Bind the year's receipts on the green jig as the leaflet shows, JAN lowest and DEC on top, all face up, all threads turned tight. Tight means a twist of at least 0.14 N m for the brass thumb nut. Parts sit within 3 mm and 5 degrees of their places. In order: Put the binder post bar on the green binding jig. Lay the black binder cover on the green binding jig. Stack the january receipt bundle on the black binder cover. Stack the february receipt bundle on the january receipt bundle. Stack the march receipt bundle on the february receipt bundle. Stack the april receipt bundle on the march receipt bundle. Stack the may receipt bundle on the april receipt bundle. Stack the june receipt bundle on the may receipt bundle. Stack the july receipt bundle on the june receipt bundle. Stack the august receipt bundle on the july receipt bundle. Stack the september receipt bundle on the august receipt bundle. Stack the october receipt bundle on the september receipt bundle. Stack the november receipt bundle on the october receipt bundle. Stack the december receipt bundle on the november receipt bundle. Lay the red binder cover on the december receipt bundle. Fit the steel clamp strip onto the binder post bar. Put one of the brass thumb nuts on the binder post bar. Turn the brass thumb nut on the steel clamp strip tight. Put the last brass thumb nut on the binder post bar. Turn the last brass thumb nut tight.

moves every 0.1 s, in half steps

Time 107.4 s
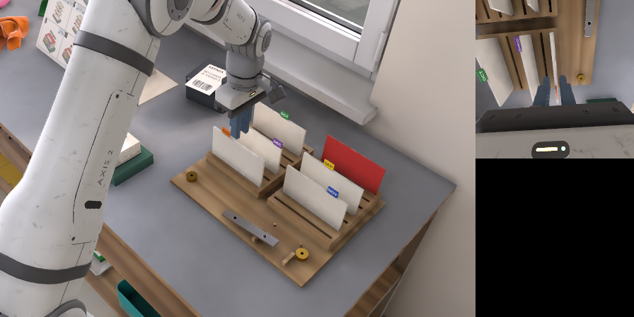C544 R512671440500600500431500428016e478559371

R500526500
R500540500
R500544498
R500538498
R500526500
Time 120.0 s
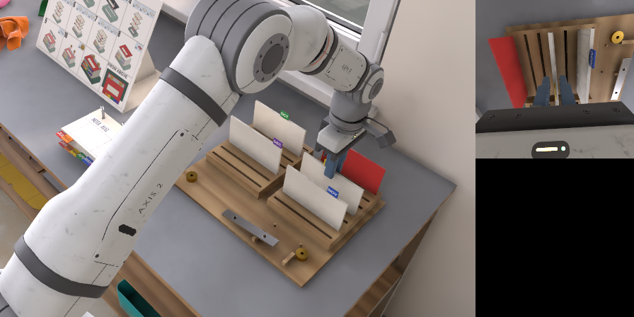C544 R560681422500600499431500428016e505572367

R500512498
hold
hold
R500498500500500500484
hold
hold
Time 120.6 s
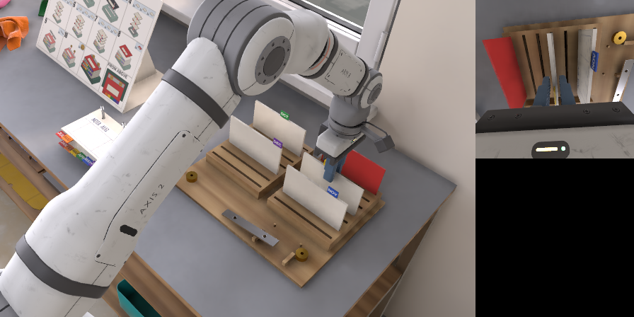C544 R560682422500600500431500428011e505573367

hold
hold
hold
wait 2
R500476500
R500454500
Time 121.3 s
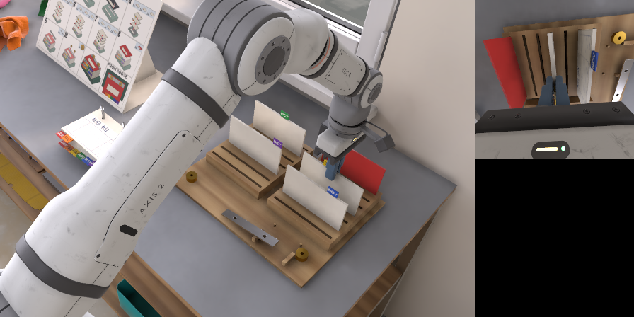C544 R561681422500600499431500428004e505572367

R496440500500498498500
R492442498500496496500
R476438497498490488500
R458438496497484478500
R438440498497480472500
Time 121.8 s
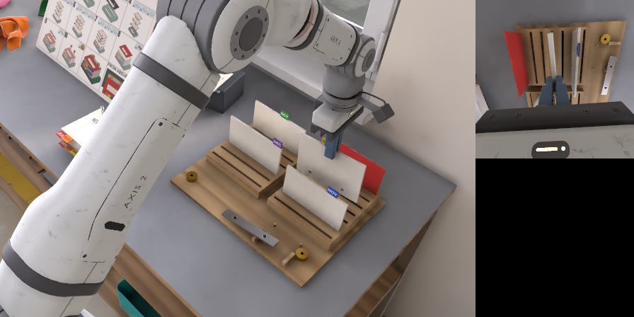C544 R556665421509600499436505423004e495561362

R428448503499480470500
R416458513505482470500
R405466524509488470500
R399478532515494473500
R399490540519498479500
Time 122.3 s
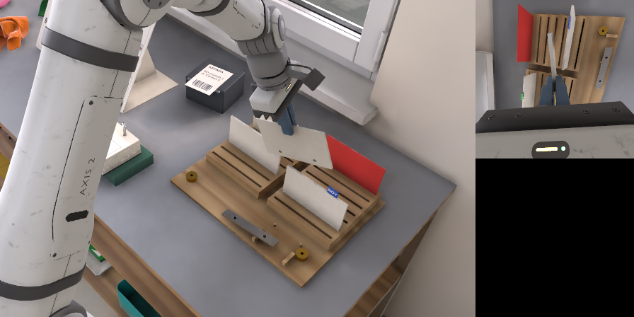C544 R533655426537593507451526417004e474546356

R402500544521502483500
R400506546523506485500
R400508544525506485500
R399510542527504483500
R397510538527502483500
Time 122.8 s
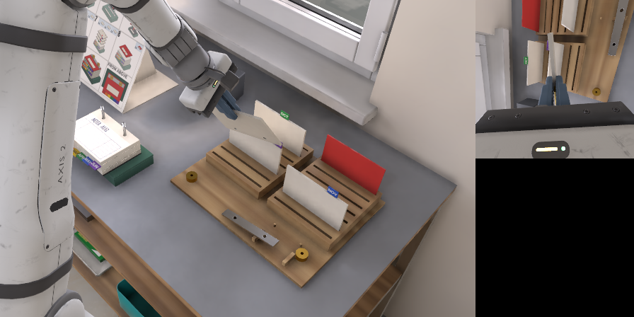C544 R507656437552582525455551427004e459544357

R397510534529502483500
R397512528531500481500
R397514524531498479500
R397518520531496479500
R399524516533496481500
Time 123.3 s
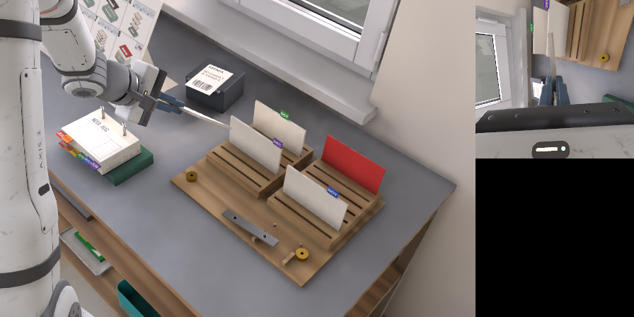C544 R481659444564563544467574442004e444548364

R402528514535496483500
R404528512535496483500
R406526507533496483500
R406524505535496483500
R408522503535496483500
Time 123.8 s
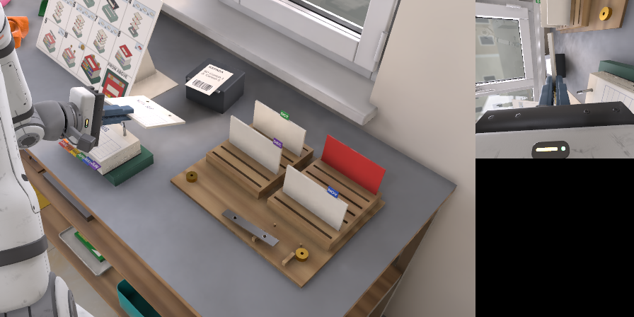C544 R453666448570531564484594471004e423562377

R408520503533496483500
R414520501531496483500
R422520499527496483500
R440522498522496487500
R462522499514496491500
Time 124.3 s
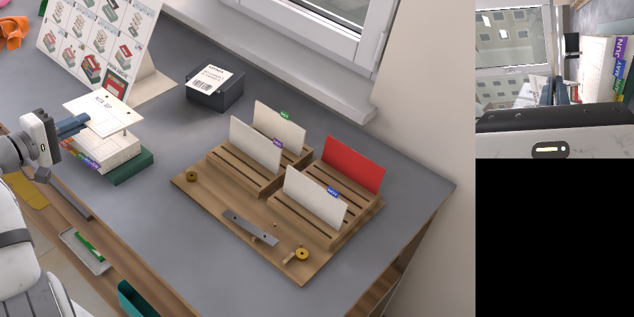C544 R431672448570502571499600497004e403581383

R482522501508498496500
R494518500
R500512500
R502502500
hold
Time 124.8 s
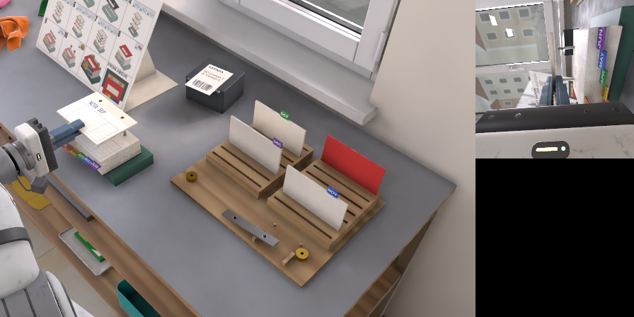C544 R428676448570499572501600501004e400587385

hold
R500508500
R500516500
R500520500
R502520500
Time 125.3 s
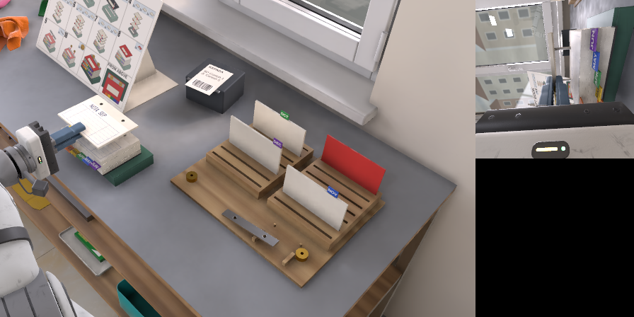C544 R428679448570499572501600501004e399589386

R502520500
R500518500
R500510498
hold
R500500500
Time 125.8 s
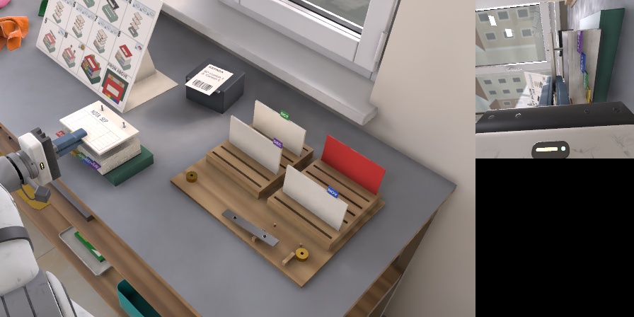C544 R429682447570499572501600501004e398592387

hold
R500500500498500502500
R500500500496500504500
R500502500494500506500
R500504500488500510500
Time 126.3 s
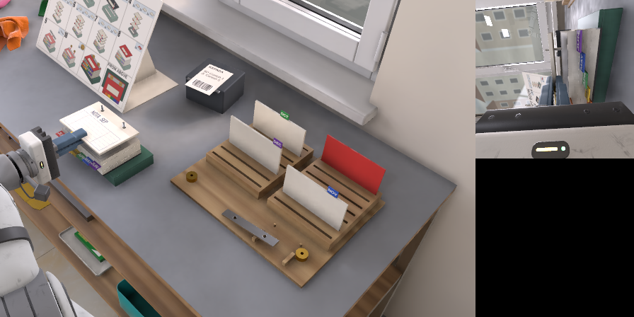C544 R429683448570503572498600498004e399591387

R500504500486500513500
R502502500488500512500
R500502500492502508510
R500500500496502504509
R500498500
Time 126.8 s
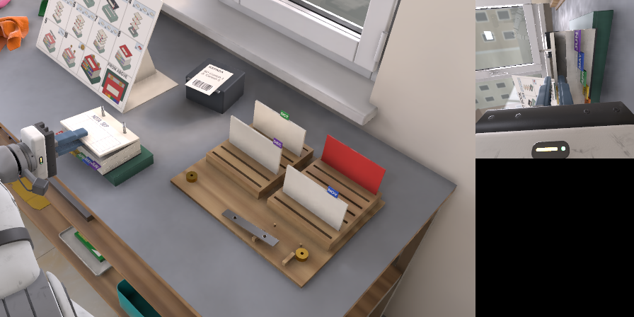C544 R429683448569515570490599489014e401585385

hold
hold
hold
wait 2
R485496485
R473492471
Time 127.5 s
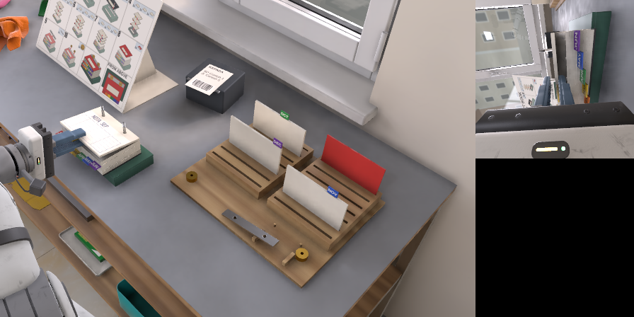C544 R427683446569515570490599489013e400585384

R467490465
R473492471
R491490482496500502500
R512486496490502506503
R542480510482504511500
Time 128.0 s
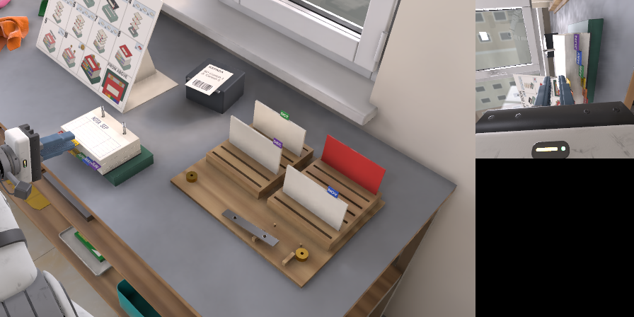C544 R425680441569520569487598485014e398580379

R565474522477506515500
R583468527473508519500
R589466531471508521500
R593468531469508521500
R593472529469508521500
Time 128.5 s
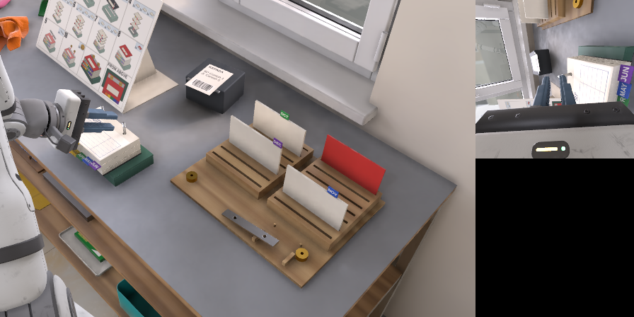C544 R448672449568549555468587461016e420562376

R593476529471506521500
R595478528473506521500
R597482526473506523500
R599486524475506523500
R601492522477504523500
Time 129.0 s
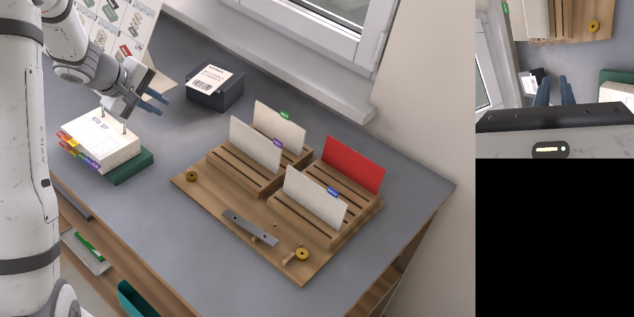C544 R471668455559572537451568446016e442555373

R601494522479504523500
R599496522479502525500
R599498522479502525500
R601502520479502525500
R601504518481502525500
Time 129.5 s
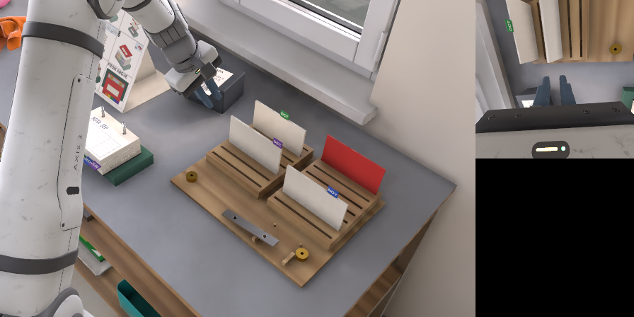C544 R501668461538591517435540436016e460558377

R599506516483500527500
R599506514483498529500
R598506510483496531500
R596506508485494531500
R586508505487494528500
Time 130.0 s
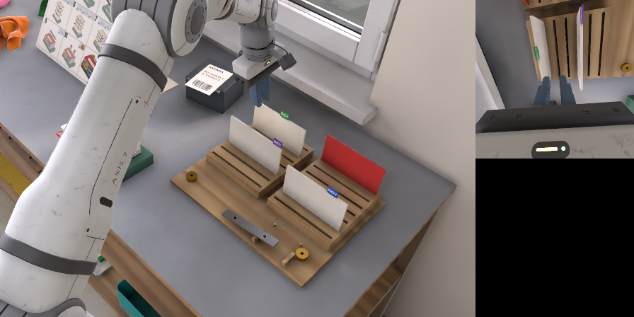C544 R527669464511599504430510430016e481573384

R570508503491494524500
R548510502495496516500
R528510501496498510500
R512506500
hold
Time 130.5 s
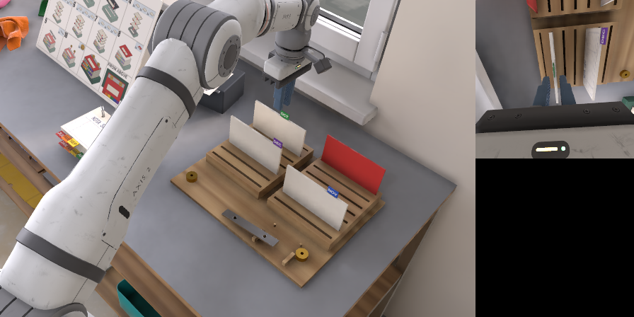C544 R536671465499600499431499428016e492587387

hold
R500512500
R500526502500500498500
R500540502
R500544500
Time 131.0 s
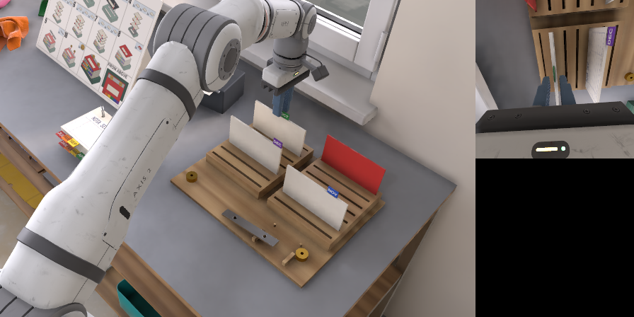C544 R536678465500600499431499428016e492589388

R500538498
R500526500
hold
R500504500
hold
R500498500500500500484
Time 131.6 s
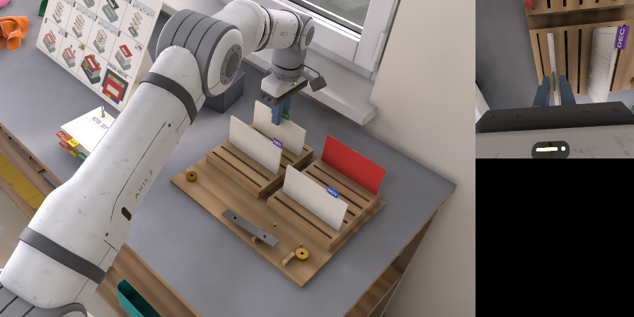C544 R536682465500600499431500428016e493591389

hold
hold
hold
hold
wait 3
R500478500
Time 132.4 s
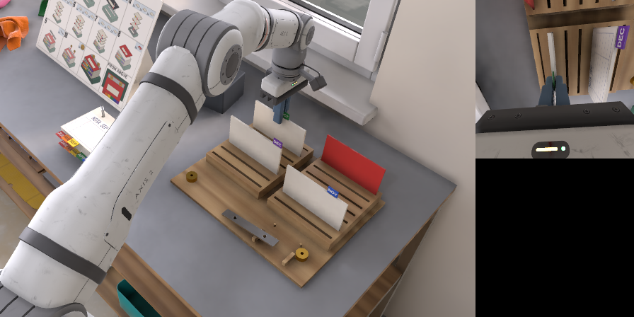C544 R536682465500600499431499428004e493591390

R500458500
R500448498
R496454500502500498500
R482460503504502492500
R464466503507502486500
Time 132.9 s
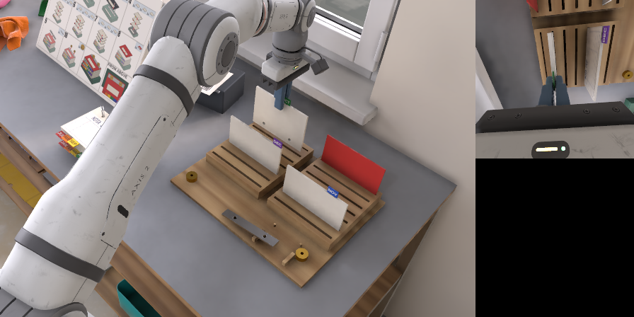C544 R535671465502600501430502428004e490585387

R444470504511502478500
R430472505515504471500
R422472505517504467500
R418468505519502467500
R416464501521500469500
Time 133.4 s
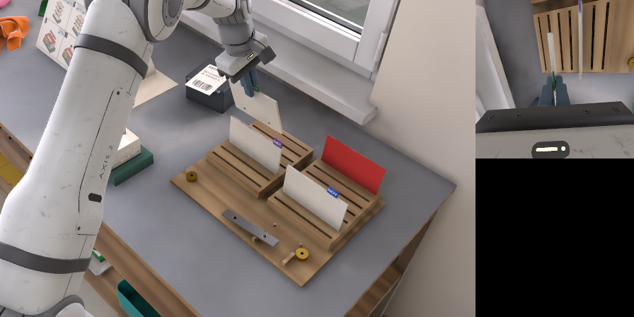C544 R517664467529595514433530432004e472565380

R412462499521500471500
R408464495521500473500
R406468493523498473500
R403478488525498473500
R401488486525498473500
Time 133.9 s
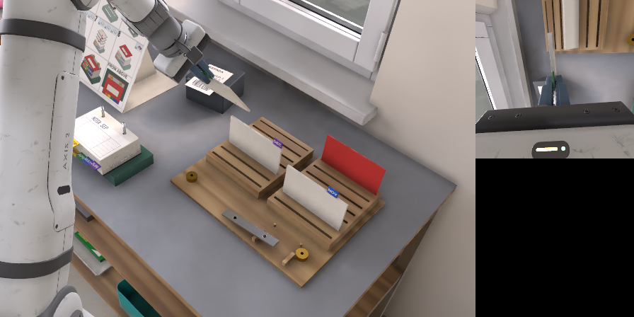C544 R493655465552579533446560441004e454553372

R401502486525496473500
R403512484525496473500
R405520479525496475500
R409524477527496475500
R413530475529496477500
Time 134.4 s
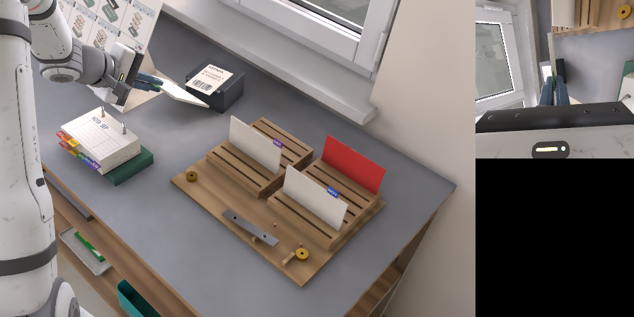C544 R467658460567554551466584457004e437554372

R415532475529496477500
R417532473529494477500
R419530473529494479500
R419526473529494479500
R421526473529494479500
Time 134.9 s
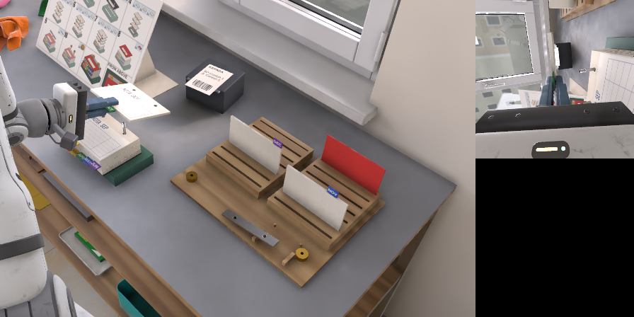C544 R444666453572523566486597481004e417568380

R427526475527494481500
R437524476525494483500
R453524482518496487500
R470526489512498492500
R488522496506500496500
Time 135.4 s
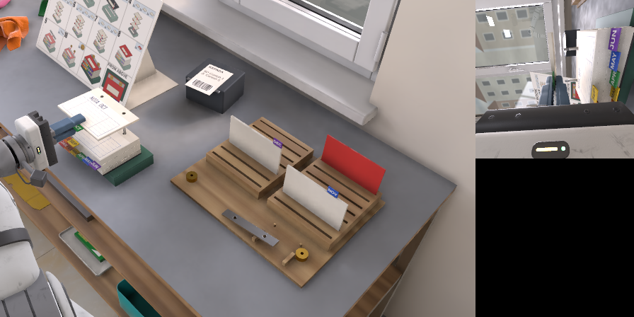C544 R429673448570500571500600500004e401584384

R498518500
R500510500
hold
R500500500
hold
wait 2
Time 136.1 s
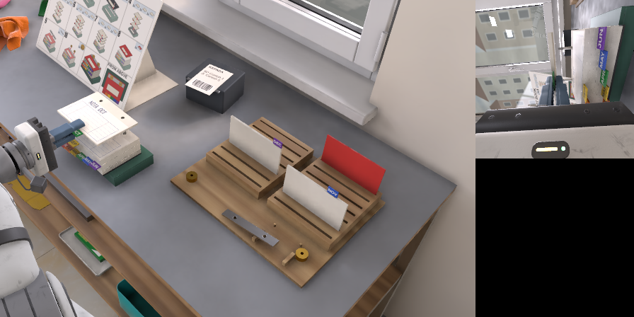C544 R428676448570499571501600500004e400587385

R500506500
R500514500
R500520500
R500520498
R500520498
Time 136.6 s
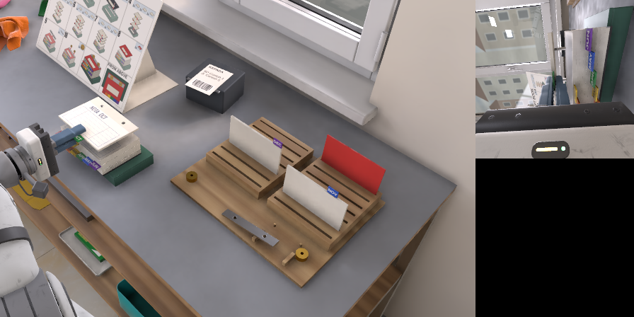C544 R428680448570499571501600500004e399590386

R500518500
R500510500498500502500
hold
hold
R500500500
hold
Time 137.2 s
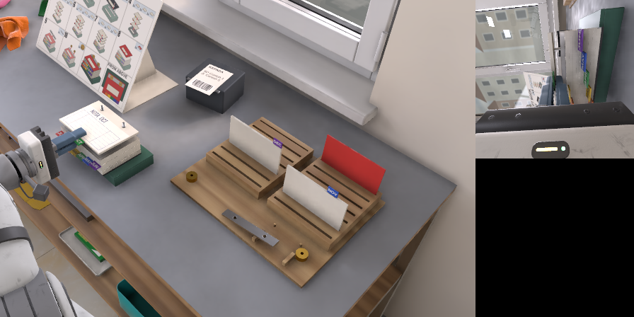C544 R428682448570500571500600500004e398591387

R502500500498500502500
R500500500494500506500
R500500500490500510500
R500500500486500513500
R502500500488500510500
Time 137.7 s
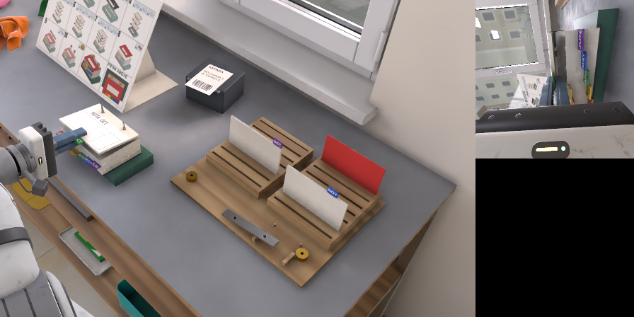C544 R429682448570511571492599492004e400587385

R502500500492500506510
R500498500496500502509
hold
R500498500
hold
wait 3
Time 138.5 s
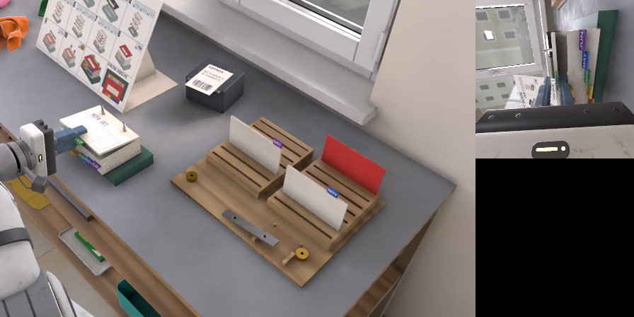C544 R429682448569514570491599489013e401584384

R485496485
R473494471
R467492465
R473492469
R493490478496502504500
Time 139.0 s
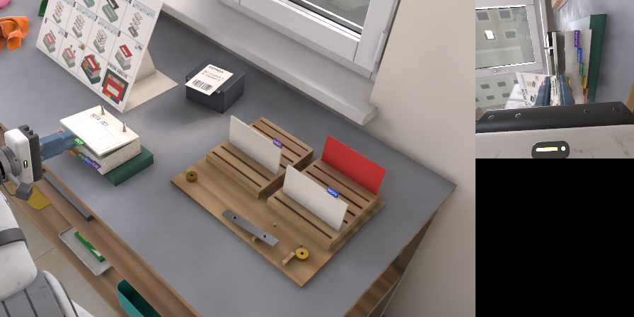C544 R423681441569514571491599489013e396582380

R517486483490502506503
R552480488482504511500
R574474489477506515500
R590470491473508519500
R598470488469508519500
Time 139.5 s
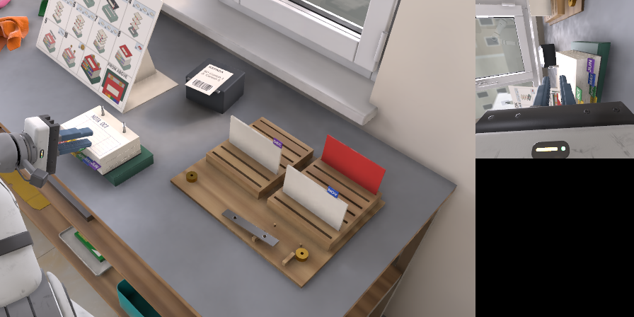C544 R437675438570534564479594473016e410567376

R602470488469506519500
R602470486469506521500
R599472484469508521500
R599476482471508519500
R601480480471506521500
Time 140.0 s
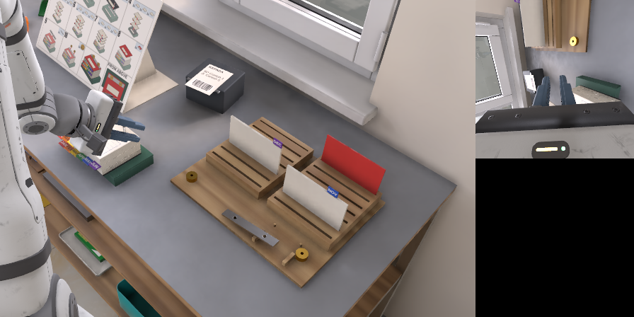C544 R464668434564562545460577450016e435549365

R601484478473506521500
R601488476475506521500
R601494476477504521500
R603496476479504521500
R603498474479504521500
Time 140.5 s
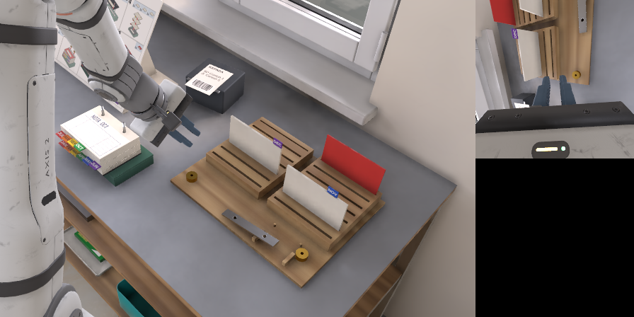C544 R492666428551582525444554437016e454543357

R601502474481504521500
R601506474483504521500
R601510472483504521500
R599510472485502521500
R599510472487500523500
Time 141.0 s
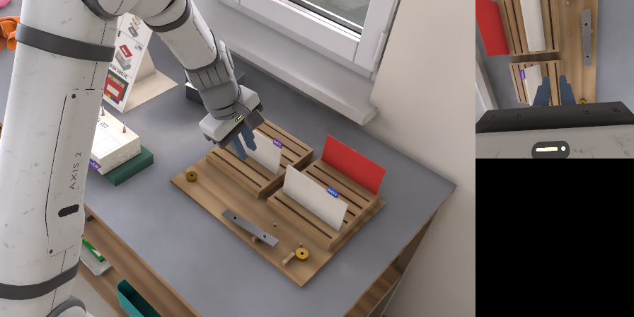C544 R519668420533594510433531433016e470546356

R599508474489498524500
R599508474489498526500
R595506474491496528500
R583506475493494526500
R569508479495494522500
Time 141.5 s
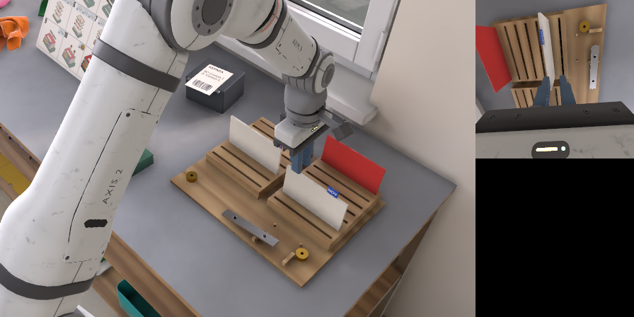C544 R544669414508600502430507429016e490554357

R548510486497496514500
R528510491496498508500
R512506496498500504500
hold
hold
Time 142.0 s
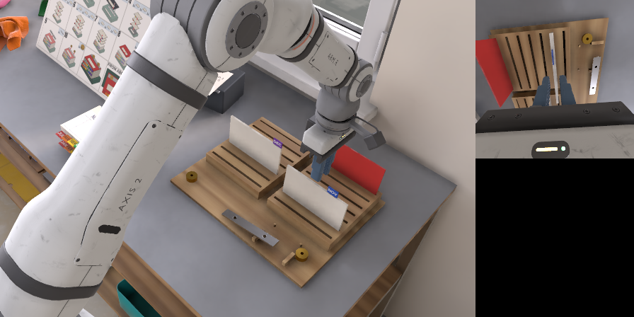C544 R551671412499600500431499428016e497559358

hold
R498512500
R500526500
R500540500
R500544500
